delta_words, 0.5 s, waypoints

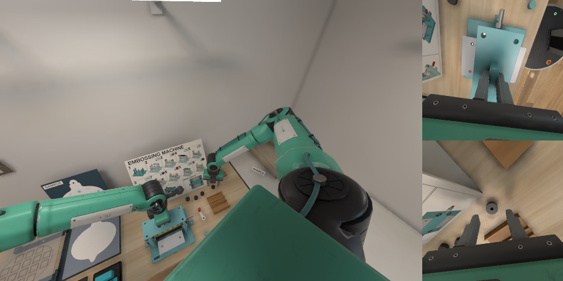R 14 796 501, 0 100 -1, 100 0 -8, 48. L -193 671 255, 0 100 0, 43 0 -90, 13. Base. Camera 843, 0 66 75, 100 0 0

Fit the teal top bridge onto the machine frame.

L down 12 away 1 tipaway 0 close 13 B500500500
